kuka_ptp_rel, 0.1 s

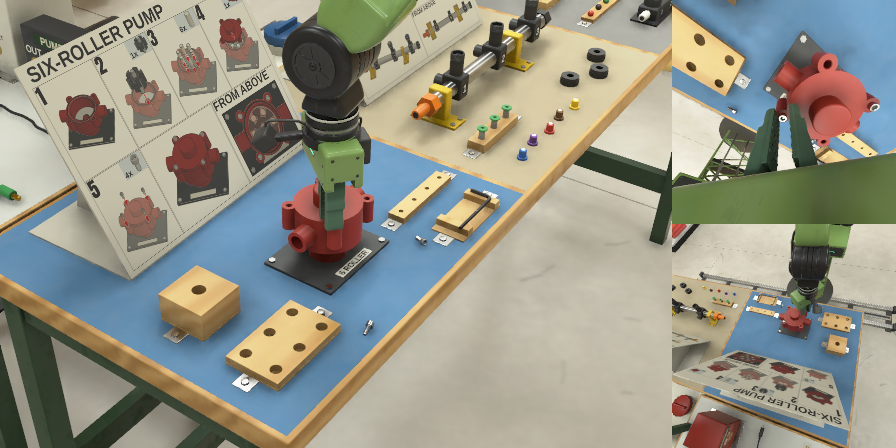R joints -9 31 116 0 34 138, 738 106 85, 0 0 -100, 78 -62 0, 15. Torso joints 586. Camera 179 902 795, 46 -66 -59, -82 -58 1

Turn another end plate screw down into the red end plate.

PTP_REL {A1 -0.08, A2 -0.08, A3 0.21, A4 0.00, A5 -0.11, A6 0.08}
GRIP(14.2)
